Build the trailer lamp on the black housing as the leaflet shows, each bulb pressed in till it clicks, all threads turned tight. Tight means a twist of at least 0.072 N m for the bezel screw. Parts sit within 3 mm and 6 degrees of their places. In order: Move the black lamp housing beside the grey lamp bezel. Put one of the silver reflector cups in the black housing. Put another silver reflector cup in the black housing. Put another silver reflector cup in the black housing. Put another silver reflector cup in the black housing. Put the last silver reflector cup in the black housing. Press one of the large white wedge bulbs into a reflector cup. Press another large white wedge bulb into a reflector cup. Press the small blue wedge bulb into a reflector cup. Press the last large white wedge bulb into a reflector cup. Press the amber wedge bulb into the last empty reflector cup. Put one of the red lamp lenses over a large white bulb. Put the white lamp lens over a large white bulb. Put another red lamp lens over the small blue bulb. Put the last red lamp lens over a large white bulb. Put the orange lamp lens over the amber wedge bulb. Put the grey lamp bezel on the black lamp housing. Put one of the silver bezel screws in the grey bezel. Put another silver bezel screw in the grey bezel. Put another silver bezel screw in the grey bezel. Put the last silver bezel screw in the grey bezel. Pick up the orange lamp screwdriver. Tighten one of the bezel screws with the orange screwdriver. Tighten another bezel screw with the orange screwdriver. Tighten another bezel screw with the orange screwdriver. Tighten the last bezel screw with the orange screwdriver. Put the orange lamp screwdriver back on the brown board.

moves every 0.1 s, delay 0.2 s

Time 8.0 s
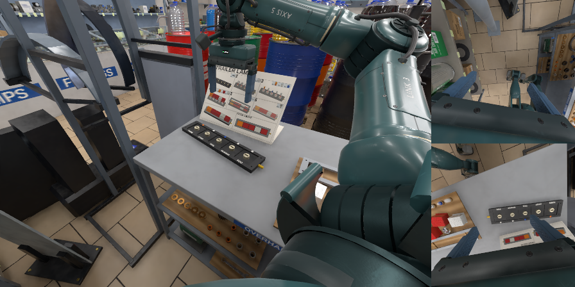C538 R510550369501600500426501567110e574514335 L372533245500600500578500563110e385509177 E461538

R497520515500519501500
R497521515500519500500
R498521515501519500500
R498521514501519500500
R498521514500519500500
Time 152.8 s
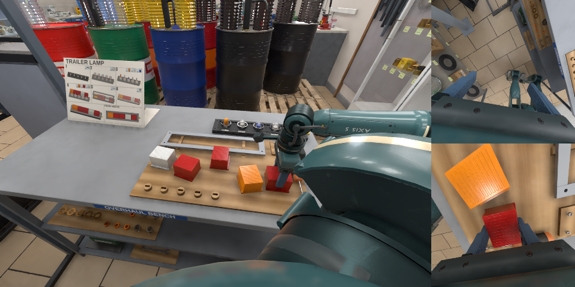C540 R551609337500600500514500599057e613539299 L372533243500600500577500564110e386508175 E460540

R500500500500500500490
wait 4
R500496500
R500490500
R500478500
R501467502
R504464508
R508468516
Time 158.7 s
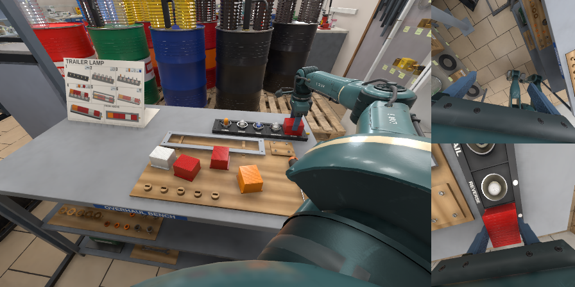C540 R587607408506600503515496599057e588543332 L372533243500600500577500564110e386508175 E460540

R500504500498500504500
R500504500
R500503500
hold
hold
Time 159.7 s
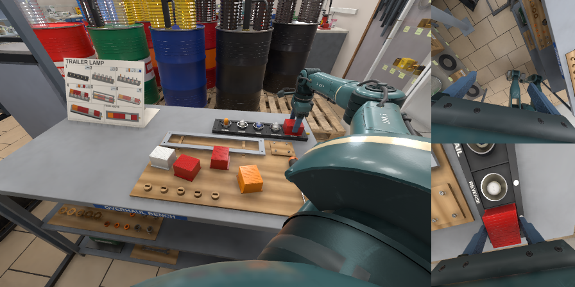C540 R587608409501600500515499599070e586544334 L372533243500600500577500564110e386508175 E460540

hold
R500493500
R498484500
R490477497
R480475493500501500500
R467482489
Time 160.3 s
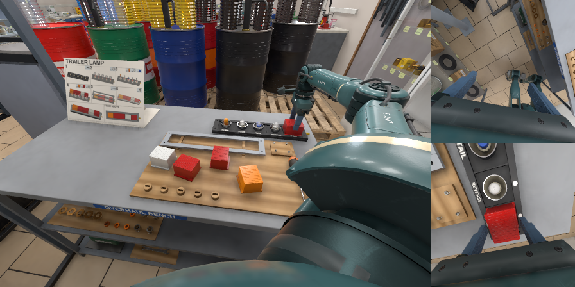C540 R585602408501600501515499599070e587543333 L372533243500600500577500564110e386508175 E460540

R455492485500501500500
R449498483499502500500
R447500482
R446500481500501501500e496497503 Le500500500
R446500481500502501500
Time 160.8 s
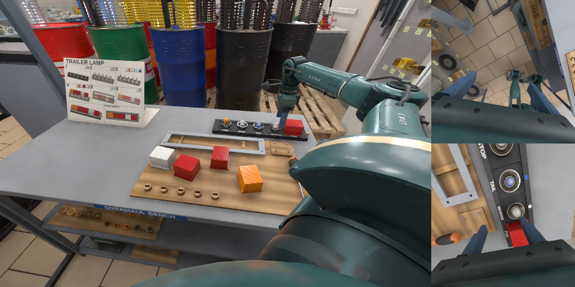C540 R560598399501600500517500598070e590542331 L372533243500600500577500564110e386508175 E460540

R445500482
R446501482500501500500
R446500481500501500500
R446499481499502501500
R446500482499502501500
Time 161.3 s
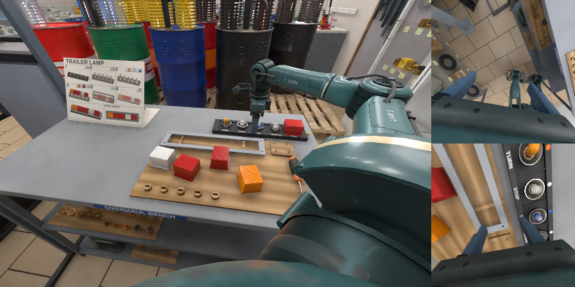C540 R533597390501600501520499598070e584541335 L372533243500600500577500564110e386508175 E460540

R446500482
R447500481500501500500e472500514
R447500481500502500500e468499514
R446499481500502501500e466499513
R446500481e462501512
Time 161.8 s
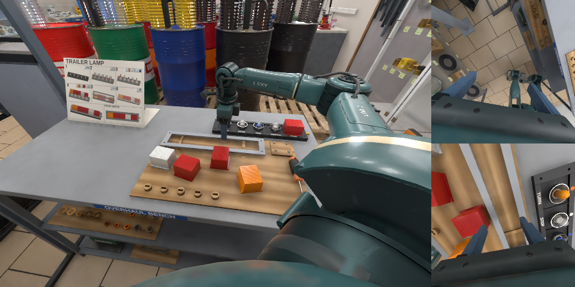C540 R505597380501600500523500597070e569542343 L372533243500600500577500564110e386508175 E460540

R446500482500501501500e461501510
R446500481500502501500
R447499481
R447499481500501500500
R447500482500501500500
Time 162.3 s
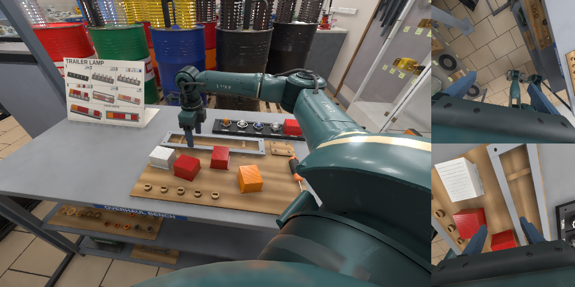C540 R476597369501600500526500597070e547542348 L372533243500600500577500564110e386508175 E460540

R450503483500502501500
R461508486
R473512490
R485512495
R495508499
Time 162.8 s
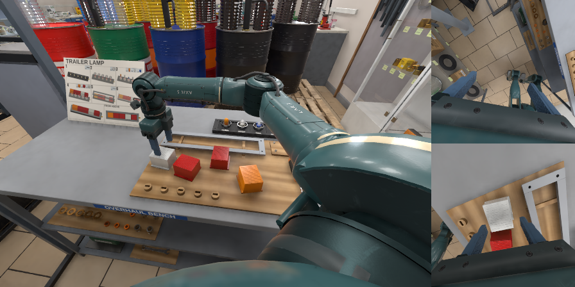C540 R452600361500600499528501596070e526544347 L372533243500600500577500564110e386508175 E460540

R500504500
hold
R500500500
hold
hold
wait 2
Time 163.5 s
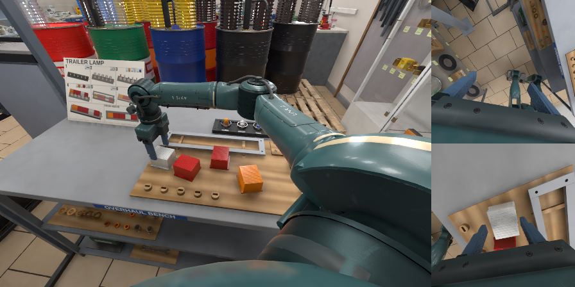C540 R451602361500600499528501596070e525545346 L372533243500600500577500564110e386508175 E460540

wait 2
R501502500
R502505500
R502509501
R502513501
R501514500501500499500
R501510500
R500506500
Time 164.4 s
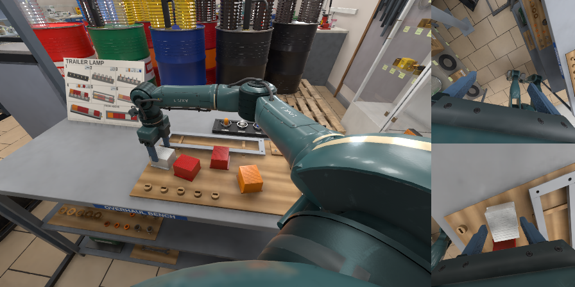C540 R452606361500600499528500596070e526548346 L372533243500600500577500564110e386508175 E460540

R500503500
hold
R500500500500500500460
R500500500500500500460
R500500500500500500460
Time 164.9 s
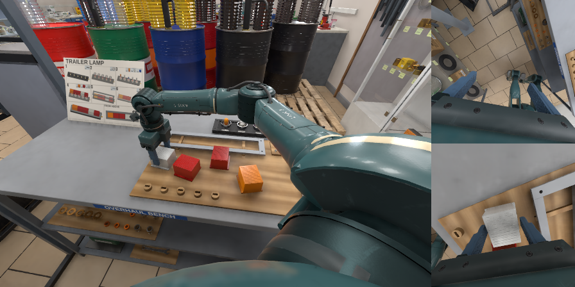C540 R452609361501600500528499596069e525548346 L372533243500600500577500564110e386508175 E460540

R500500500500500500460
R500500500500500500490
R500500500500500500490
R500500500500500500490
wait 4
R500496500
R500491500
R500479500
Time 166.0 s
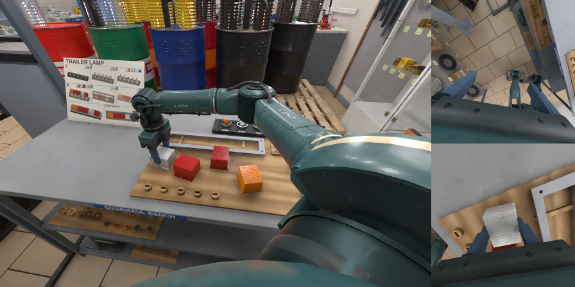C540 R452608361501600500528499596057e525548346 L372533243500600500577500564110e386508175 E460540

R502469500
R509465504
R518469508
R531480513499499500500
R541491518499498500500
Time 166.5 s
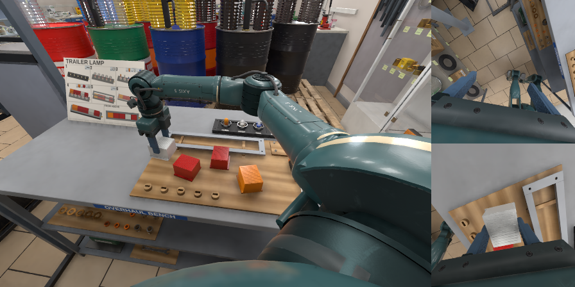C540 R456594363501600501528499596057e530542347 L372533243500600500577500564110e386508175 E460540

R547497521500498500500
R549499521500498500500
R550500521e541496498
R550500521500499499500
R550499522500498499500
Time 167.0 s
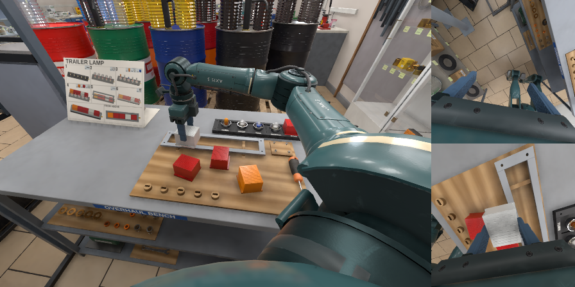C540 R481591373500600500525500597057e551540347 L372533243500600500577500564110e386508175 E460540

R550499522
R550500521500499500500
R550500521500498500500
R550499522
R549499521500499499500
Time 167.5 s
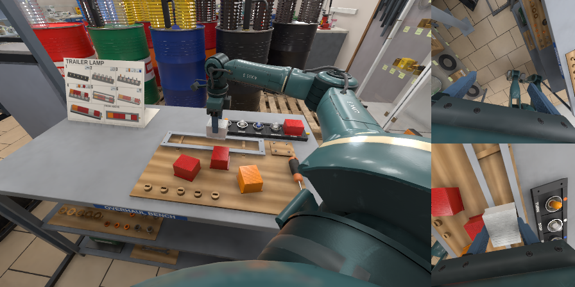C540 R510591386500600500521500598057e570540343 L372533243500600500577500564110e386508175 E460540

R549500521500499499500
R550500521500498499500
R550500521
R550499521500498500500
R549499521
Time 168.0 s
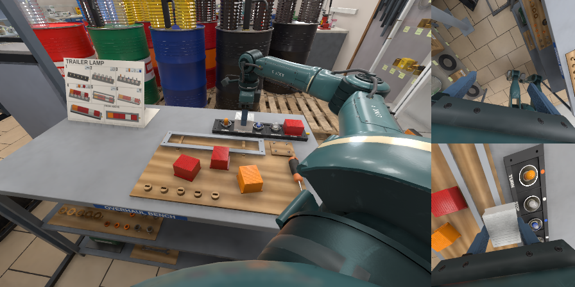C540 R537591398501600500519500598057e580540338 L372533243500600500577500564110e386508175 E460540

R549499521500499499500
R549500521500498499500
R547502520
R539511517
R528520513501499500500
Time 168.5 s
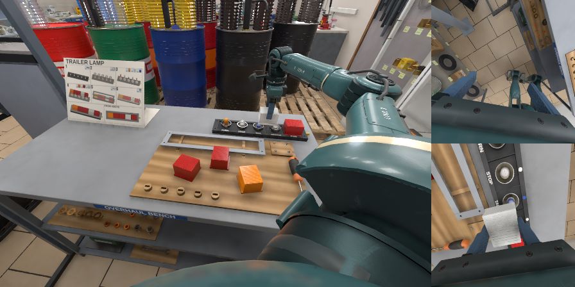C540 R563592409500600499516500599057e582541336 L372533243500600500577500564110e386508175 E460540

R516528507
R507530503
R502523501500500499500
R499512500
hold
